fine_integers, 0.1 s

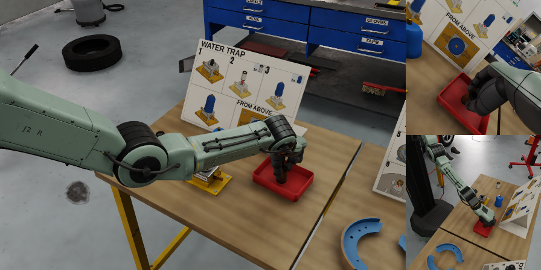R 775 -145 49, 0 0 -100, 98 22 0, 23, tips 19 33 149, 31 75 150, 7 76 150, -13 51 67. Camera 76 -555 824, 54 57 -62, 68 -73 -7
77459,-14491,4914,19603,24521,8,2294,1914,3327,14851,3100,7486,14997,747,7577,14985,-1337,5141,6741

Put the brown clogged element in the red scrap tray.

77435,-14496,4845,19552,24635,27,2475,1921,3219,14839,3082,7567,15002,746,7739,14989,-1336,5071,6743
